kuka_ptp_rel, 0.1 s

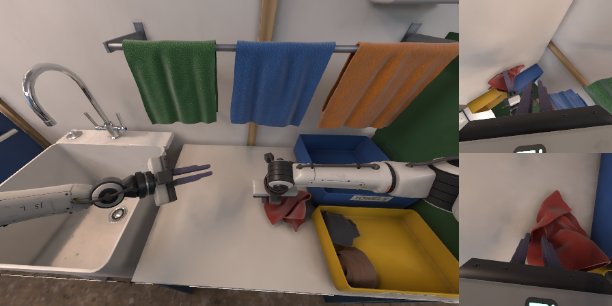R joints 73 36 -100 109 53 -80 83, 448 -155 802, 26 -11 -96, -6 -99 10, 31. L joints 73 65 -106 120 -80 -5 -65, 470 75 955, 50 -80 -32, 81 30 50, 13. Torso joints 386. Base. Head 0 45. Camera 151 0 1358, 71 0 -71, 0 -100 0

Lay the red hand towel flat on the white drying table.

R: GRIP(27.6)
